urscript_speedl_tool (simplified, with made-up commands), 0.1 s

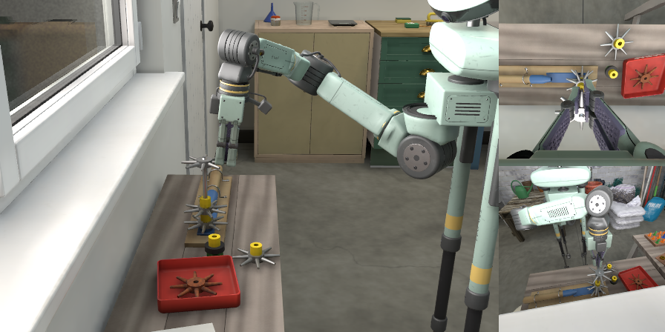R -52 450 1270, -12 99 0, -2 0 -100, 6. Base. Camera 644, 0 35 94, 100 0 0

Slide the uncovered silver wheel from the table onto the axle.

speedl(in_tool([0.003, 0.000, 0.027, 0.00, 0.00, 0.00]), a=5)
rq_move(254)
set_base([0.000, 0.000, 0.00])
